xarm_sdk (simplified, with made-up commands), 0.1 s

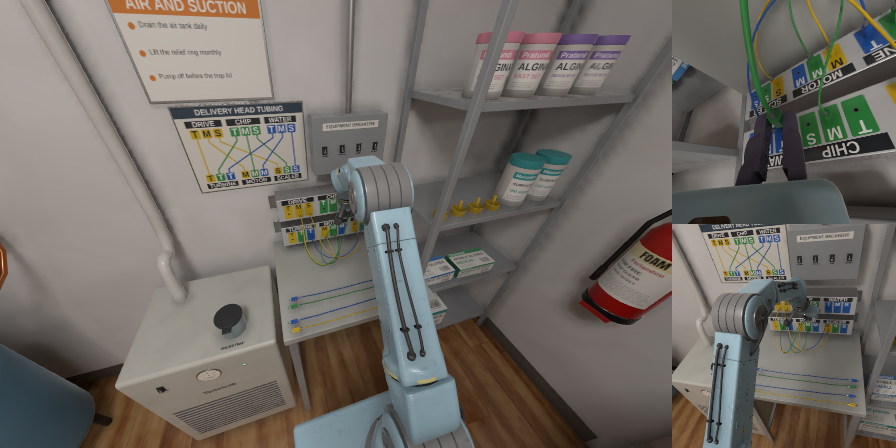R 708 -88 251, 36 -16 -92, 39 92 0, 13. Camera 23 160 735, 77 -23 -59, -29 -96 0
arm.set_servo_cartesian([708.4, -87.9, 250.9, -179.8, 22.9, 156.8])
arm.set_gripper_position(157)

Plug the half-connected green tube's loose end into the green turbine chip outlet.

arm.set_servo_cartesian([741.6, -47.1, 235.4, -180.3, 27.9, 171.1])
arm.set_gripper_position(0)
